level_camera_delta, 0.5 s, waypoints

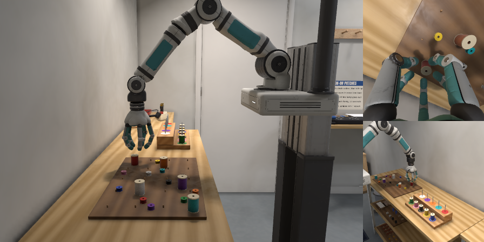R -178 306 1120, 1 100 1, -32 1 -95, 46, tips 0 -31 146, 29 -9 147, 18 25 146, -18 25 147, -29 -10 147. Base. Camera 396, 0 18 98, 100 -1 0

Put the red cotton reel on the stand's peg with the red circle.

R486511480499500501501t500500500i500500500m500500500r500500499l500500500 B500500500
